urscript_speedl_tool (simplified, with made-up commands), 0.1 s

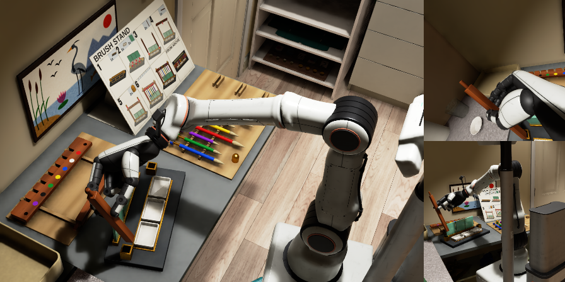R -176 1005 718, -10 41 -91, -96 20 20, 14, tips 22 49 176, 33 84 178, 9 84 178, -14 60 79, -31 59 72. Base. Camera 2159, 5 73 69, 100 -7 0

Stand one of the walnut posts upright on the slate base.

speedl(in_tool([0.000, 0.000, 0.000, 0.00, 0.00, 0.00]), a=5)
rq_move(255)
set_thumb([0.000, 0.000, 0.000])
set_index([0.000, 0.000, 0.000])
set_middle([0.000, 0.000, 0.000])
set_ring([0.000, 0.000, 0.000])
set_little([0.000, 0.000, 0.000])
set_base([0.000, 0.000, 0.00])
